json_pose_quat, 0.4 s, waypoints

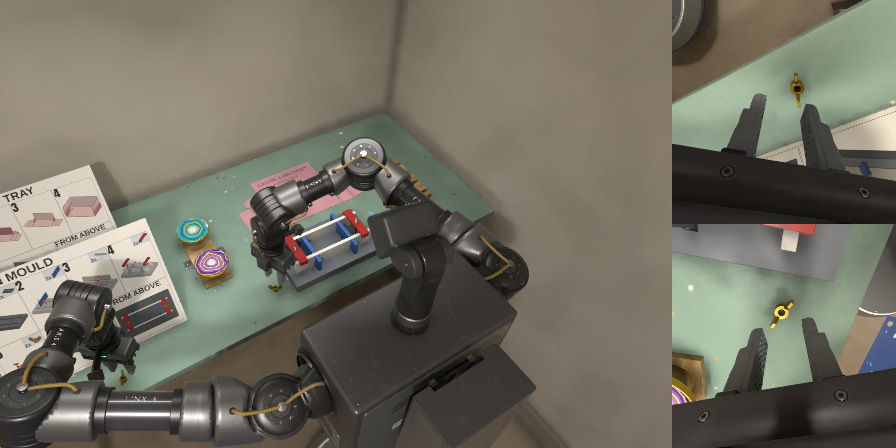R 489 56 69, 0 -1 -100, -93 -38 0, 34. L 441 484 69, 0 -2 -100, 64 77 -1, 34. Base. Camera -260 383 1197, 55 -38 -75, -54 -84 3
{"right": {"position": [0.489, 0.056, 0.069], "rotation": [0.002, 0.830, -0.557, 0.002], "gripper": 0.034}, "left": {"position": [0.441, 0.484, 0.069], "rotation": [0.005, 0.341, 0.940, -0.007], "gripper": 0.034}, "base": [0.000, 0.000, 0.000]}

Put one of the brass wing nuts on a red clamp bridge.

{"left": {"position": [0.445, 0.499, 0.068], "rotation": [0.002, 0.352, 0.936, -0.001]}, "base": [0.000, 0.000, -0.001]}
